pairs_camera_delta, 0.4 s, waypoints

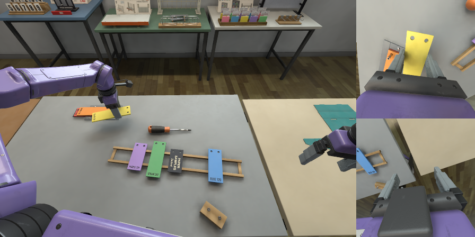R 416 125 449, 0 62 79, 98 15 -12, 94. L -285 -35 740, 0 62 78, 27 75 -60, 54. Base. Camera 1449, 0 -62 -79

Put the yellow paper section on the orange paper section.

R: position x=+0 y=+0 z=+0 | L: position x=-100 y=-32 z=+28 rotation rx=+0.4 ry=+7.6 rz=+10.2 grip=-10 | base forward=+0 left=+0 turn_left=+0.0
